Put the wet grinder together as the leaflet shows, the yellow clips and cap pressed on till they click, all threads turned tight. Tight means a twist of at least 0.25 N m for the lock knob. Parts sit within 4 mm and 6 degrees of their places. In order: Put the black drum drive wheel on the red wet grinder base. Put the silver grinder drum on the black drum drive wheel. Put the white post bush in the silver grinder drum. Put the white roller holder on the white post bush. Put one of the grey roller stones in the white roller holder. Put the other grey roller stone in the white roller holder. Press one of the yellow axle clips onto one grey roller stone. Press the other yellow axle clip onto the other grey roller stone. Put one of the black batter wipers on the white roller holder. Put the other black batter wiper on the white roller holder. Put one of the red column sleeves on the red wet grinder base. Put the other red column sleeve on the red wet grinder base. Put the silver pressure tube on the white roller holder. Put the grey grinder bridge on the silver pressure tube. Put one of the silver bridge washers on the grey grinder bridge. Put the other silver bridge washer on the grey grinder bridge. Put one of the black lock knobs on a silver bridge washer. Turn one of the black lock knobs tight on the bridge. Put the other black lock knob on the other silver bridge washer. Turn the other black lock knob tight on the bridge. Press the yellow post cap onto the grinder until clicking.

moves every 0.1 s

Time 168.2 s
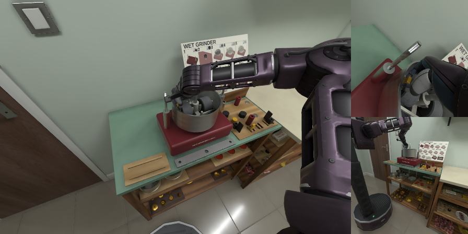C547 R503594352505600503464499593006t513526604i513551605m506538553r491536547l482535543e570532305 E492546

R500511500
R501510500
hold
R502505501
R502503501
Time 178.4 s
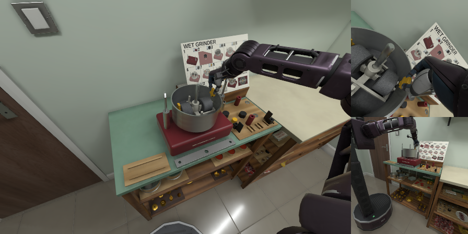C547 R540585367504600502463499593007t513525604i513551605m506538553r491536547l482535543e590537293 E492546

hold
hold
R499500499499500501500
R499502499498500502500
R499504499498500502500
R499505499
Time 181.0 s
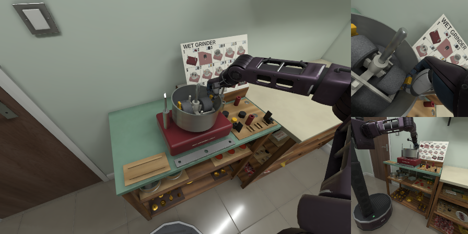C547 R540595368501600501463500593006t511525604i513551605m506538553r491536547l482535543e589540295 E492546

R498505499
R498503499
R499501499
R499499499
R499497500
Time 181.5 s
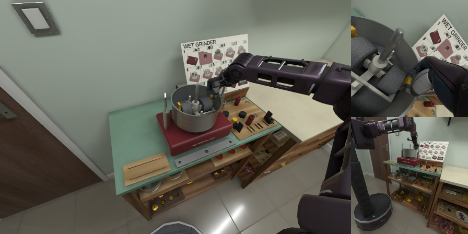C547 R539594367502600500463501593007t512525604i513551605m506538553r491536547l482535543e589540294 E492546

R499496500
hold
hold
R499498499
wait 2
Rt501509498i502490497
Rt501504499i501496499
R499497499t500499500i500501500
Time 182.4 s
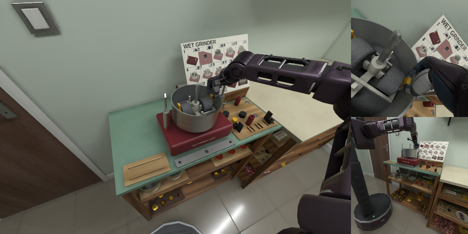C547 R539593367502600499463501593008t512524604i514551605m506538553r491536547l482535543e589540294 E492546

R499496499t500497500i499503500
R499491498t500496500i499505500
R499485498t500494500i499508500m500500503r500498502l500499502
R499475498t501497500i500506500m500499506r500499505l500499504
R500465499m499500505r500499504
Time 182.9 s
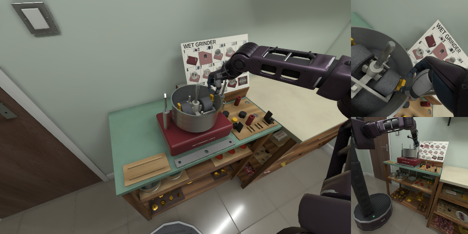C547 R539585367502600499463501593017t512519604i513559605m506537557r491534550l482534545e589538293 E492546

R499458499m499500505e497483496
R499455499m500499504r500500502l501499503e496481496
R499460498m500499503e496484497
R499467498r500500502e496488498
R499477499r500500502l500500501e497492499
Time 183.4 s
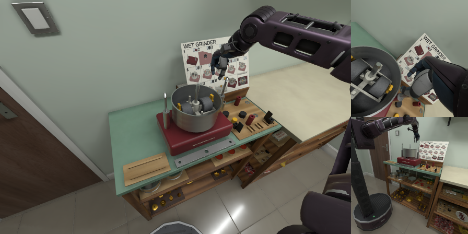C547 R540566367502600499463501593017t512519604i513560605m505536562r492534553l482533549e587530292 E492546

R499484500l500500501e497494499
R499491499r500500502
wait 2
R499500499
hold
Rt500500501i500501500m500500501
Rt500493502i501508501m499501510
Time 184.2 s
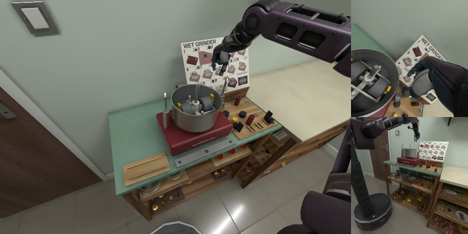C547 R540563367502600499463501593017t512519604i513560605m505536562r492534555l482533550e586528292 E492546

Rt500483502i503518501m499510528
Rt500476499i503524499m499535539
Rt500478497i504517498m500546531
Ri505511498m501541514
Rm501523502
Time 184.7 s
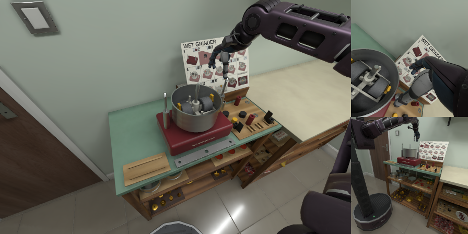C547 R540563367502600499463501593074t512493604i517585605m504574605r492534555l482533550e586528292 E492546

Rm501510499
Rm500504500
hold
B501498500
B504491500
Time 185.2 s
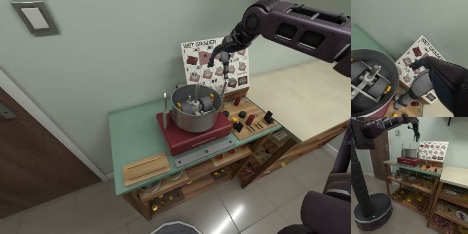C547 R540563367502600499463501593081t512489603i520589604m505590605r492534555l482533550e587528292 E492546

B509481500
B514471500
B518463499
B521456499
B524450499
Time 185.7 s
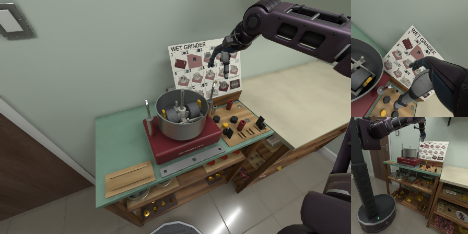C547 R540563367502600499463501593081t512489603i520589604m505590605r492534555l482533550e585528290 E492546

B526445500
B528442500
B528442499
B528443499
B526446499
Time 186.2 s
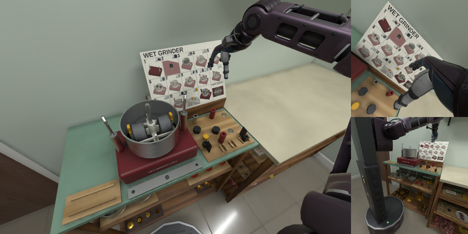C547 R540563367502600499463501593081t512489603i520589604m505590605r492534555l482533550e586528292 E492546

B524450499
B521456499
B517464500
B513473500
B509482500
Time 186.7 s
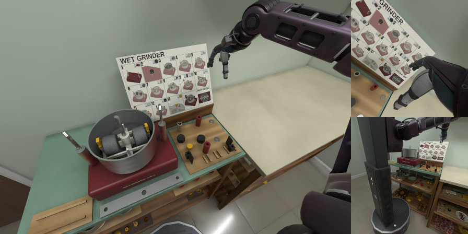C547 R539563367502600499463501593081t512489603i520589604m505590605r492534555l482533550e584528291 E492546

B504491500
hold
hold
hold
hold
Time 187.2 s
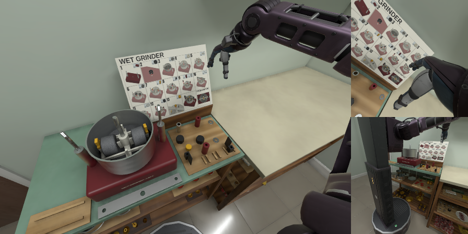C547 R540563367502600499463501593081t512489603i520589604m505590605r492534555l482533550e587528292 E492546

R498499495500498500500t500506501i500497501m500496500
R494498488500494500500t500516502i500488501m500488500
R489507479500488500500t500516501
R486519471500483500500t500512500i500490500m500489500
R484530466500477500500t500510500i500490500m500488500
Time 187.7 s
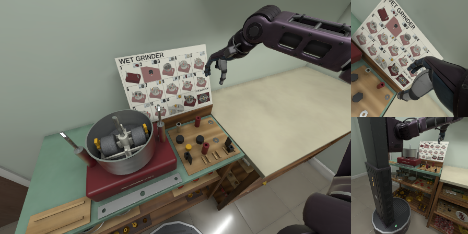C547 R535568358502600500447501584056t512507605i520575606m505576606r492534555l482533550e590530290 E492546

R483536463500472500500t500514500i500490500m500488500
R483537463499469501500t500515500i500490500m500488500
R483537464499468501500t500512500i500489500m500488500e510519496
R484535467499468501500t500504500i500488500m500488500
R484536467499467501500t500503500i500493500m500494500
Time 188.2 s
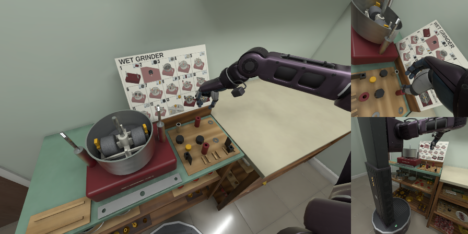C547 R527586341501600500411501545022t512522605i520557606m505556606r492534555l482533550e596540287 E492546

R484536468499468501500t500501499i500497499m500499499
R484536468500468500500t501507498i499496499m500498499r500500499
R484537468500468500500t500502499r501500500
R484538467499469500500t501505499i499495499m500495499r500500499l500500499e493516510
R485539467499470501500t501508498i500495499m500495499r500500497l501500498e491516511
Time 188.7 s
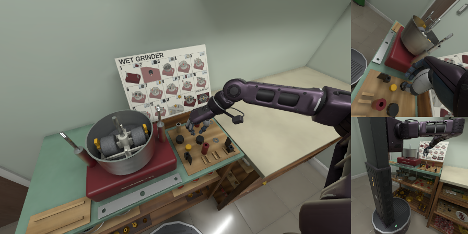C547 R520605324501600500400501491011t513528603i519551605m505552604r492534555l482533549e595550291 E492546

R486537470499474501500t501509498i500496499m500495499e489516512
R488535475500479500500t499495502i501504501m500503501r500500501l500500501
R491530482500485500500r500500502
R495522489500491500500t499492502
R497515495500495500500r500500501
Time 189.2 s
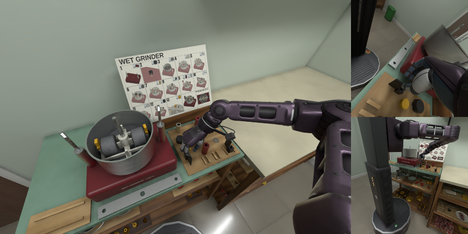C547 R515621315500600500407500462016t512525605i520554605m505554605r492534555l482533550e591557295 E492546

R499508498
hold
hold
hold
R498503499
R498508499
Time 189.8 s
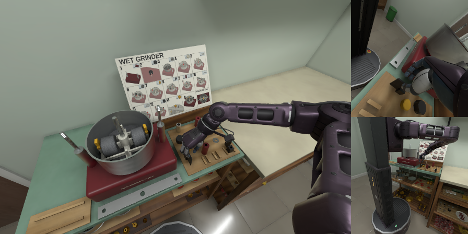C547 R515622315500600500408500462017t512525605i520554605m505554605r492534555l482533550e590559296 E492546

R498513499500501500500
R498515499
R499513499
R499510499
hold
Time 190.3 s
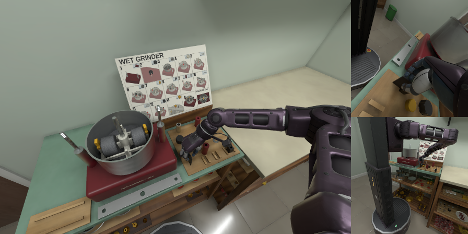C547 R515629315500600500407500462017t512525605i520554605m505554605r492534555l482533550e589562296 E492546

hold
hold
Rt500506500i500495500m500495500
hold
Ri500495500m500495500
Rt500505500i500494500m500495500
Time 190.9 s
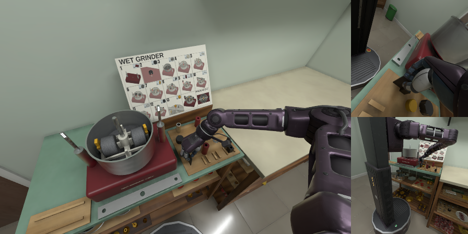C547 R515629315500600500407500462007t513530605i520550605m505550605r492534555l482533550e589562296 E492546

Rt500505500i500495500m500495500
Rt500505500i500494500m500495500
Rt500502499i499498499m500499499
Rt501508497i498496498m500497498r500500499
R499499500t502516494i498494497m500494497r500500498l501500498
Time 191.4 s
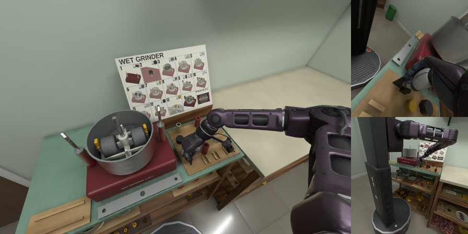C547 R515629315500600500407500462001t512532605i520545606m505546605r492534555l482533550e589562296 E492546

R499493500t502519492i498492497m500492496r500500497
R499485499i498491496e501490500
R499473499500500499500i498490496m499491495r500500498l501500498
R498462499500500498500r500500498
R495450498499500497500r500500498l500500498
